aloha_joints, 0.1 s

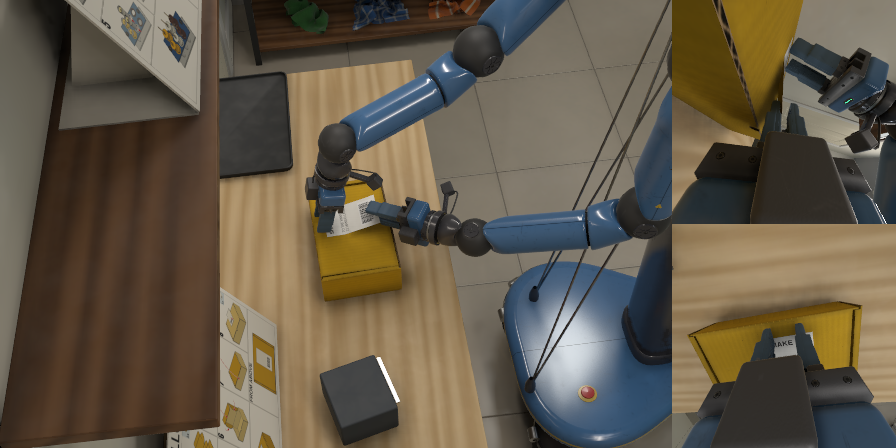R joints -22 48 34 -4 -71 20, 688 13 90, 22 1 -98, 5 -100 0, 32. L joints -14 -2 78 104 -20 -12, 581 14 97, 83 -55 -14, 17 1 99, 13. Torso joints 786. Base. Camera 660 1222 1580, 0 -62 -78, -99 10 -8
[-0.244, -0.027, 1.363, 1.820, -0.350, -0.211, 0.14, -0.383, 0.845, 0.590, -0.075, -1.231, 0.353, 0.34, 0.786, 0.000, 0.000, 0.000]

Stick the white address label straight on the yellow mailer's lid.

[-0.243, -0.024, 1.359, 1.819, -0.351, -0.210, 0.20, -0.382, 0.854, 0.558, -0.077, -1.207, 0.354, 0.34, 0.786, 0.000, 0.000, 0.000]
